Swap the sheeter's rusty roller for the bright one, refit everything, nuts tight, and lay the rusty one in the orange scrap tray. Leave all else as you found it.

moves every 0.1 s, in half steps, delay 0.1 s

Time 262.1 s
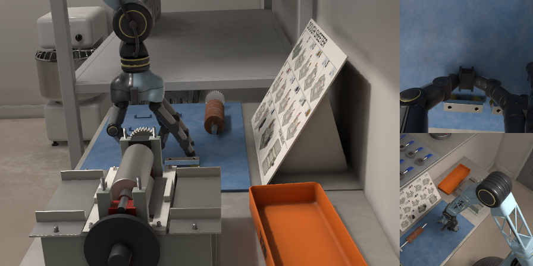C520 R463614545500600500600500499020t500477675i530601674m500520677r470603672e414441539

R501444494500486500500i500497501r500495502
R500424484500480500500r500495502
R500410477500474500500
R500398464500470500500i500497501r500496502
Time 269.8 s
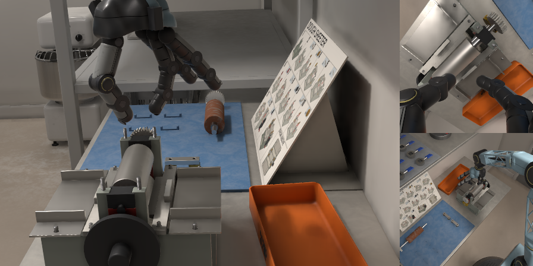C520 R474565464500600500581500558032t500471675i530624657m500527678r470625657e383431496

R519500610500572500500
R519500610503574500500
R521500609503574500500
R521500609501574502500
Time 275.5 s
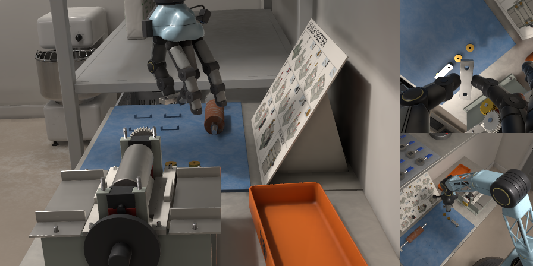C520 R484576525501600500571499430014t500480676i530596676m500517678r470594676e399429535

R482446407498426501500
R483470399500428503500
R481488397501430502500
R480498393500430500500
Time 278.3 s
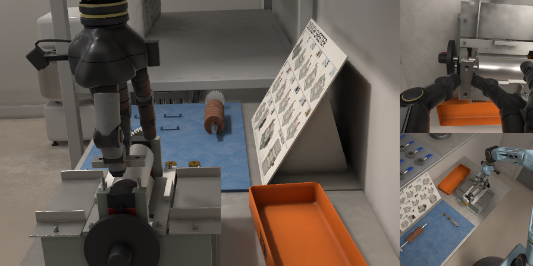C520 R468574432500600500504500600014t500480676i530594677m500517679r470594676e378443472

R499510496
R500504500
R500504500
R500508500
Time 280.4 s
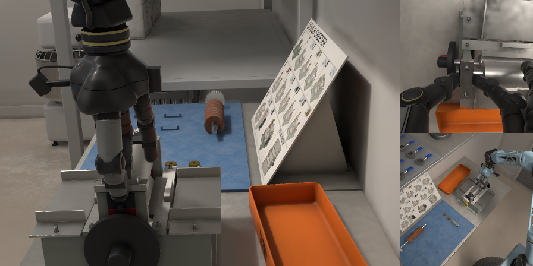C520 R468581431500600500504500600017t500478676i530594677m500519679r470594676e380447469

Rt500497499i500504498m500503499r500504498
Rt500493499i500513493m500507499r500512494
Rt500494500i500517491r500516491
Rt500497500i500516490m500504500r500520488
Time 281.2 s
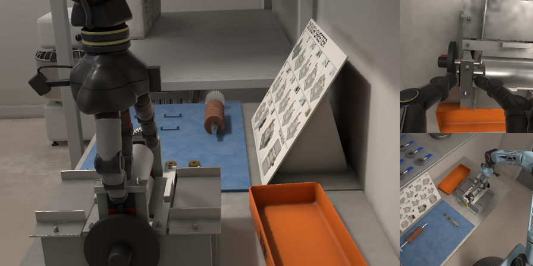C520 R468581431500600500504500600028t500472676i530619662m500524678r470617662e380447469

Ri500503497
Rm500503501
R500490503i500502498
R500478503500502500500t500498500i500504496m500505501
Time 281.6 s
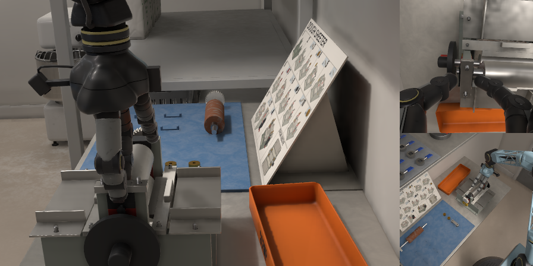C520 R468581431500600500504500600027t500473676i530622659m500523678r470625657e380447469

R499460506500512500500
R499448511500524500500m500501500
R499442537500540500500
R497448567500556500500i500503497
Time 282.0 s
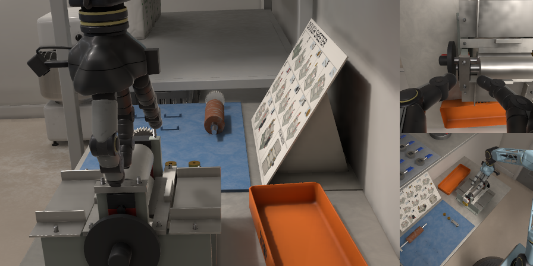C520 R468574432500600500513500599033t500471676i530622659m500528679r470624657e378443473

R495462593501568502500
R495476609501574502500
R495490615501576502500
R494496617501576502500
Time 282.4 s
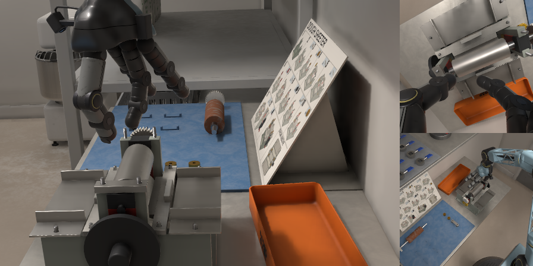C520 R467565449500600500556500583033t500471676i530621660m500527678r470624657e378432488

R493500616503576500500
R493500613503574500500i500503497
R495500612501572502500
R495498612501572502500e501478566
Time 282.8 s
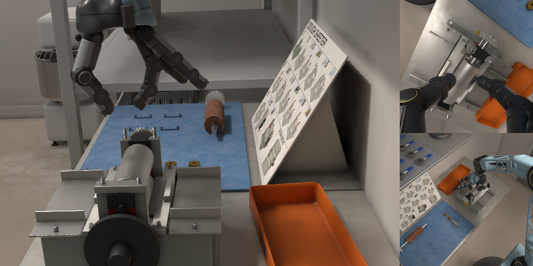C520 R466565474501600500592500540033t500471676i530621660m500527678r470624657e379424505

R496500611503572500500i500503497e499480562
R494500607503572500500e499482562
R494502607501572502500e500484561
R494508607501570502500i500503497
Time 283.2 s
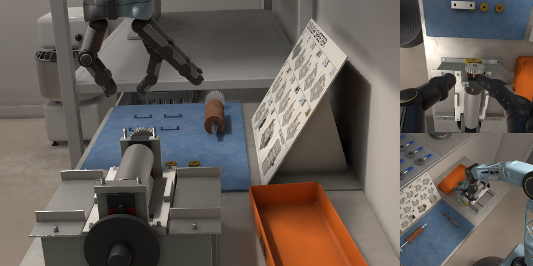C520 R464565497500600500599500488033t500471676i530619662m500527678r470624657e379420519

R496516603500570500500
R497536595500570500500i500503497
R496560588503572500500i500503497
R498584571503574500500i500503497
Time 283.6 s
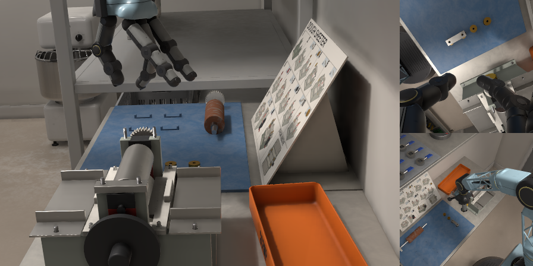C520 R463569518500600499580499440033t500471676i530618663m500527678r470624657e381418532

R497602551503578500500
R499608534500576500500i500505496
R499604518500570500500
R499588508500558500500
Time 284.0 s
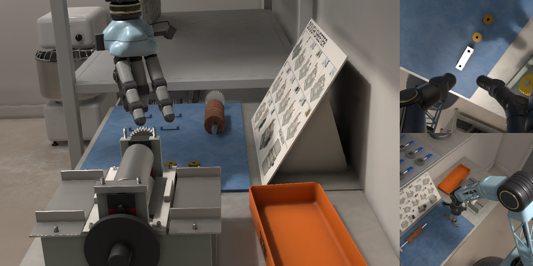C520 R462589530499600500536500407033t500471676i530616664m500527678r470624657e395426540

R498572501500548497500i500505496
R500552500500534497500i500505496
R500536500499520498500
R502520499
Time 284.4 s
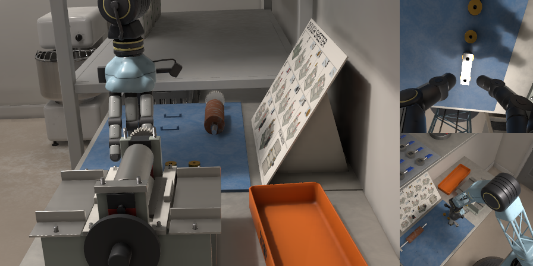C520 R462604531500600500500500400033t500471676i530622660m500527678r470624657e407434543

R500508500
R500502500502500499500
hold
R500500500500500500500
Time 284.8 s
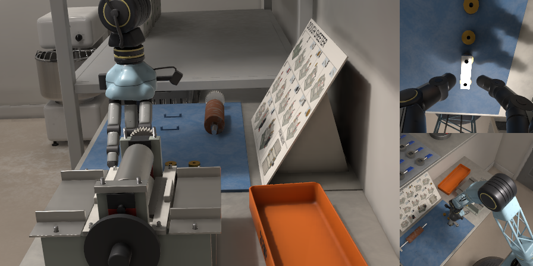C520 R462607531500600500496500400033t500471676i530625657m500527678r470624657e409436544

hold
hold
R499506498
R499514498
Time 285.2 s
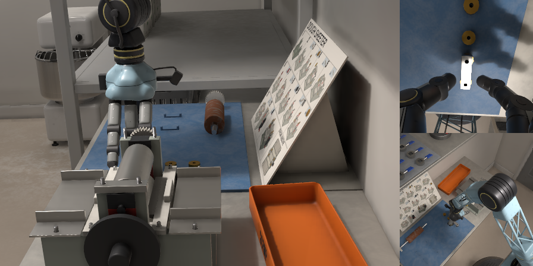C520 R462607531500600500496500400033t500471676i530625657m500527678r470624657e409436544

R498524501
R500532500
R500530500
R500522500
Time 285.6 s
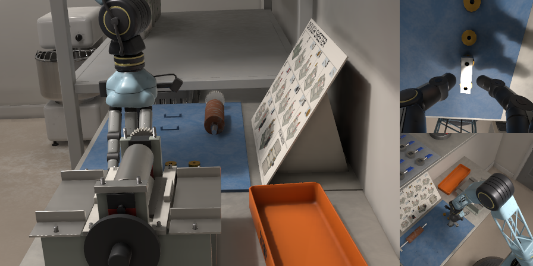C520 R462612531500600500496500400033t500471676i530625657m500527678r470624657e412439543

hold
R499502498
Rm500499500
Rt500504500m500495500
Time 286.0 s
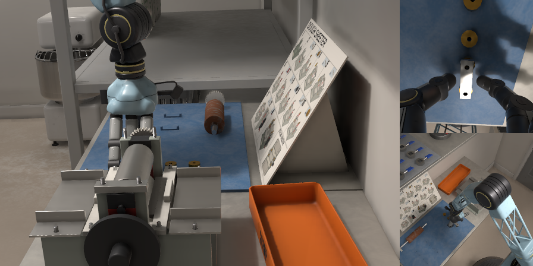C520 R462615531500600500496500400033t500471676i530625657m500527678r470624657e414441543

Rt500505500m500494500
Rm500494500
Rt500505500m500494500
Rt500505500m500494500
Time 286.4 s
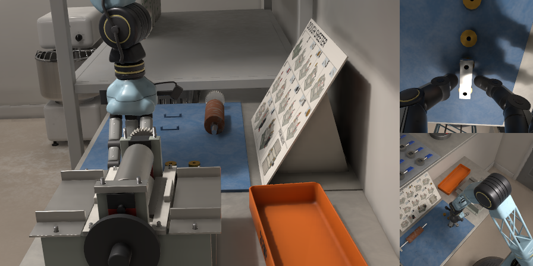C520 R462615531500600500496500400024t500475676i530625657m500522678r470624657e414441543

Rt500505500m500494500
Rt500499500m500494499
R500500500t500503499i500499501m500493498
Rt500509497i500495505m500486494r500496503
Rt500515494i500493506m500479490r500492506
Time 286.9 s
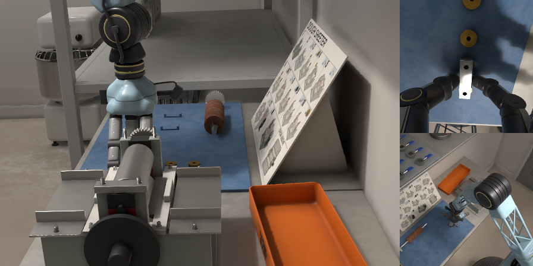C520 R462615531500600500496500400017t500477676i530625657m500517679r470624657e414441543

Rt500515494i500492506m500479490r500492507
Rt500515494i500490508m500478490r500492506
Ri500493505r500492506
Rr500492506
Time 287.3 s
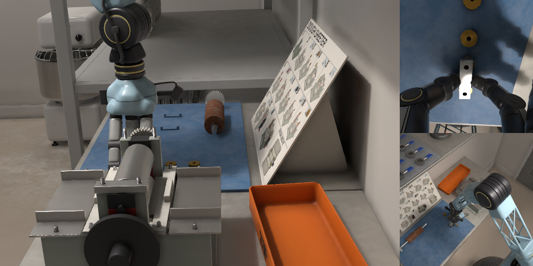C520 R462615531500600500496500400014t500479675i530613667m500516678r470617663e414441543

Ri500498501r500497502
R500492500i500497502
R500482500i500495503
R500464500r500499501
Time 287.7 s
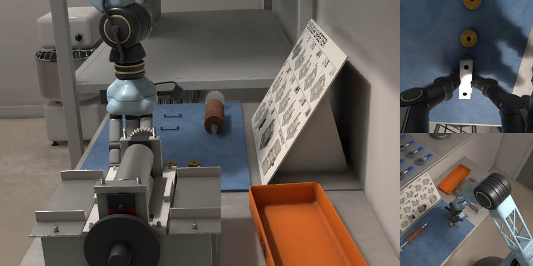C520 R462614531500600500496500400014t500479675i530609670m500516678r470608670e413441543

R500446500r500497502
R500426500i500497501
R500410500i500497501r500499500
R499396496
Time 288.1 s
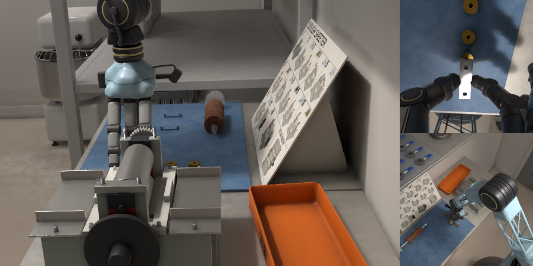C520 R462604531500600500496500400014t500479675i530604673m500516678r470606672e406434544

R501382489i500495502r500499500
R504378473i500495503r500496502
R508382455i500494502r500494503e428458484
R512402432
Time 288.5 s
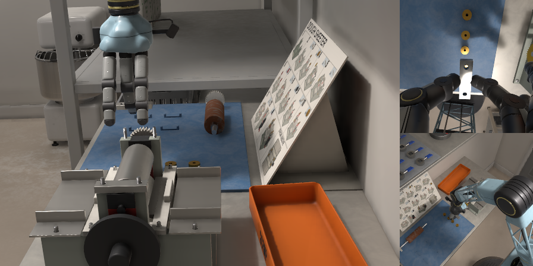C520 R462580528501600500496500400014t500479675i530599675m500516678r470604672e390422546

R515424403r500495502
R518454388
R520482378r500496502
R519504383
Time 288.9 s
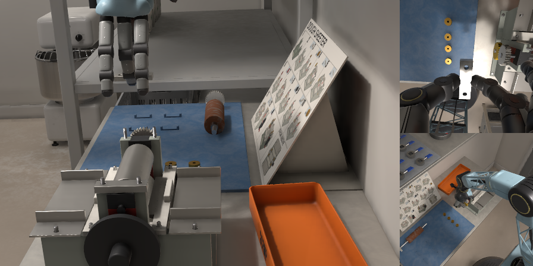C520 R466564510500600500496500400014t500479675i530594676m500516678r470598675e383419539

R517514397
R511522422
R509528444
R505530468
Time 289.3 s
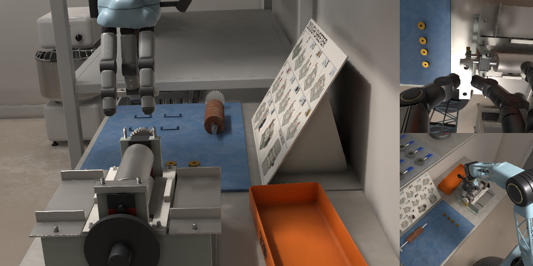C520 R469566489500600501496501400014t500479675i530595676m500516678r470596676e390424530

R503524488
R500514497
hold
R500500500
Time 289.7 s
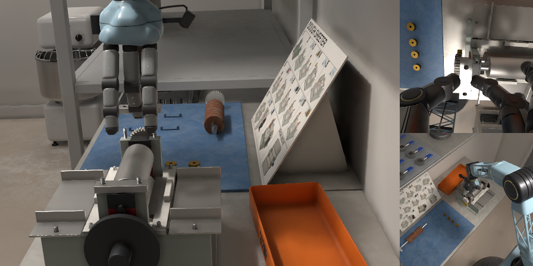C520 R470571485500600500496500400014t500479675i530595676m500516678r470596676e393426527

hold
hold
hold
R499502493
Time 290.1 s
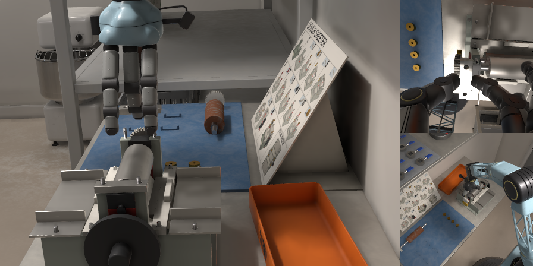C520 R470571485500600500496500400014t500479675i530595676m500516678r470596676e393426527

R497506484500502500500
R498514476
R498518476
R499516486
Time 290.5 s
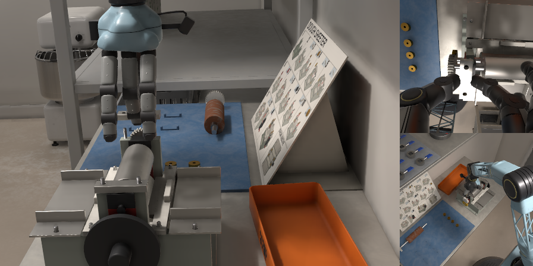C520 R470573481500600500495500400014t500479675i530595676m500516678r470596676e395427526

R499510496
R499506498
R500506500
R500508500
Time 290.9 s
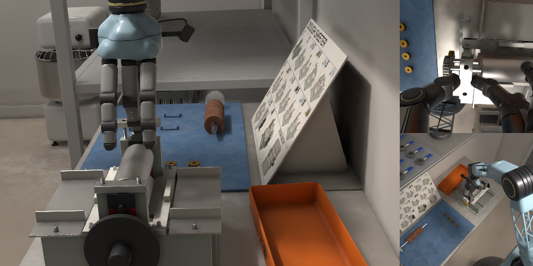C520 R470576480500600500495500400014t500479675i530595676m500516678r470596676e396429524

R498508501
R500510500
R500512500
R500512500
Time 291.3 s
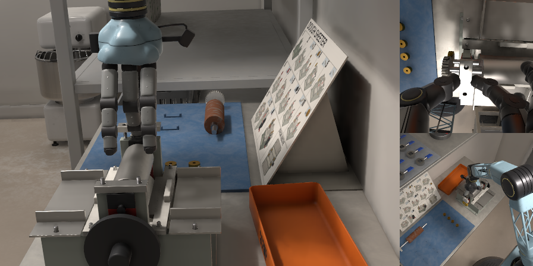C520 R470578480500600500495500400014t500479675i530595676m500516678r470596676e397430524

R499510498
R499508498
R500508500
hold
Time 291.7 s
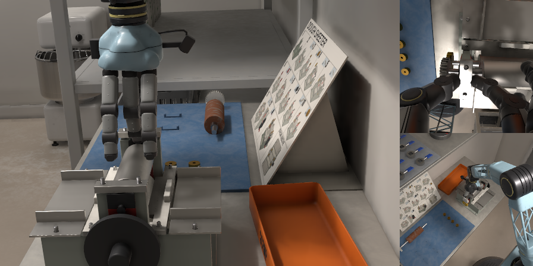C520 R470580480500600500495500400014t500479675i530595676m500516678r470596676e398431523

hold
hold
R500500500t500507498m500489496
Rt500501500m500499500
Rt500499500m500501500
